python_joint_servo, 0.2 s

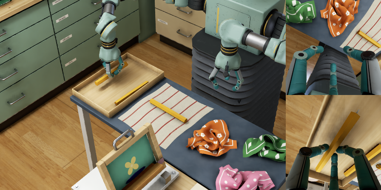R joints 96 64 -100 105 -120 101 99, 461 -374 50, 0 1 -100, -1 100 1, 19, tips 0 -22 146, 11 10 143, -11 10 143. L joints 114 40 -90 128 -102 110 22, 353 151 200, 0 1 -100, 86 -50 -1, 60, tips 0 38 147, 33 -19 147, -32 -19 147. Torso joints 298. Base. Camera 1497 855 1324, -53 -53 -66, -68 73 -5
right.servo_j([1.672, 1.118, -1.753, 1.832, -2.095, 1.758, 1.730])
right.gripper.move(0.019)
right.move_thumb(0.000, -0.022, 0.146)
right.move_index(0.011, 0.010, 0.143)
right.move_middle(-0.011, 0.010, 0.143)
left.servo_j([1.991, 0.697, -1.578, 2.239, -1.780, 1.927, 0.390])
left.gripper.move(0.060)
left.move_thumb(0.000, 0.038, 0.147)
left.move_index(0.033, -0.019, 0.147)
left.move_middle(-0.032, -0.019, 0.147)
torso.move(0.298)
base.move(0.000, 0.000, 0.000)

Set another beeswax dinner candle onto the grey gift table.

right.servo_j([1.704, 1.112, -1.752, 1.875, -2.109, 1.781, 1.700])
right.gripper.move(0.004)
right.move_thumb(0.000, -0.011, 0.141)
right.move_index(0.007, 0.004, 0.140)
right.move_middle(-0.007, 0.005, 0.140)
left.move_middle(-0.033, -0.019, 0.147)
